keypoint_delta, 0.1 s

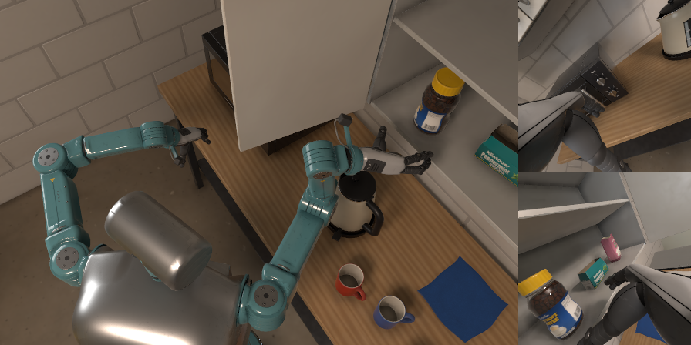R 303 865 594, 61 34 71, 76 1 -65, 96, tips 15 -12 123, 21 104 125, 4 107 126. L -248 1222 821, 0 100 0, -64 0 -77, 96, tips 15 12 123, 21 -106 124, 4 -106 125. Camera 2346, -3 86 52, 100 3 0

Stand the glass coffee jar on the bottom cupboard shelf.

done
